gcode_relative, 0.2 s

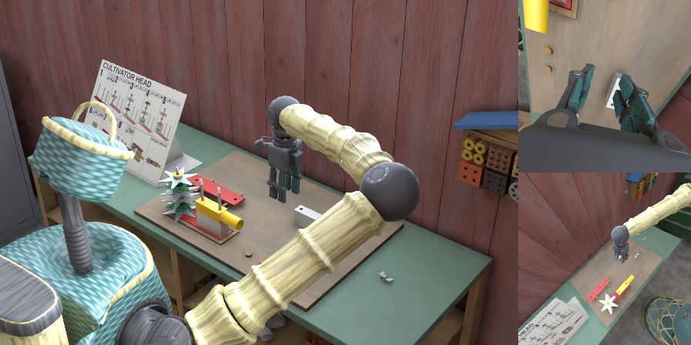R 679 -53 143, -2 1 -100, 100 -8 -2, 44. Camera -588 -949 1194, 67 52 -54, 60 -80 -3

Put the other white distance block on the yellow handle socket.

G91 G1 X24.5 Y-34.3 Z-20.4
